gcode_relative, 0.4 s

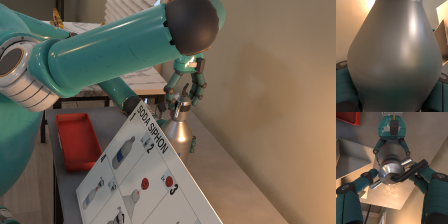R 420 -307 244, 0 -1 -100, 100 -4 0, 60, tips 0 -38 145, 12 41 147, -12 36 147. L 418 -337 110, -10 -99 -5, -100 10 0, 66, tips 0 47 145, 12 -35 145, -12 -36 145. Base. Camera -243 -840 646, 67 58 -46, 70 -70 15

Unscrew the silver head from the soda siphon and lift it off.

T1 G91 G1 X0.0 Y0.0 Z23.5 A0.0 B-0.2 C-18.6 S65.0
T1 M100 (thumb) 0.0 1.4 0.1
T1 M100 (index) 0.0 -5.2 -0.5
T1 M100 (middle) 0.0 -1.8 0.1
T2 G91 G1 X0.0 Y0.0 Z0.0 A0.0 B0.0 C0.0 S50.6
